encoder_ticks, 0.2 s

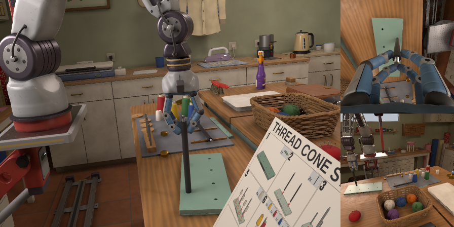R joints 23 26 127 0 26 164, 609 -170 199, 1 0 -100, -99 14 -1, 13, tips 17 -14 147, 18 14 147, -18 6 145, -18 -7 144. Torso joints 523. Base. Camera 486 -947 458, 11 96 -27, 99 -14 -8
2314,2343,3496,2048,2349,3919,13,17,-14,147,18,14,147,-18,6,145,-18,-7,144,523,0,0,2048

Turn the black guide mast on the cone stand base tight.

2315,2341,3500,2048,2347,3856,13,17,-15,146,18,14,146,-18,7,144,-18,-7,144,523,0,0,2048
